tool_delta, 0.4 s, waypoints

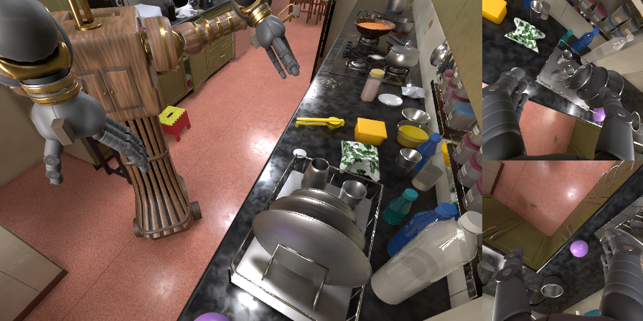R -255 318 300, 0 100 0, 94 0 33, 126, tips 0 -75 145, 23 74 147, 0 74 147, -23 74 147. L 142 292 652, 56 73 -38, -9 -40 -91, 117, tips 0 69 145, 23 -66 147, 0 -66 147, -23 -66 147. Camera 721, 0 71 71, 100 0 0

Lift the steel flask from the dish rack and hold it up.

R500501500500500500500 L484508570498495525480t500489500i500510500m500510500r500510500
